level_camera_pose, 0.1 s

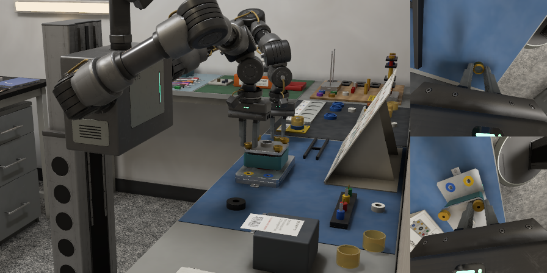R 123 467 1568, 0 100 0, -91 0 42, 24. L 250 546 1922, 0 100 0, -98 0 17, 25. Base. Camera 566, 0 28 96, 100 0 0
R531617642500600500409500542024 L562636730500600500402500517025 B500500500

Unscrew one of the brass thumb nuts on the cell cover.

R531617642500600500409500542015 L562636730500600500402500517040
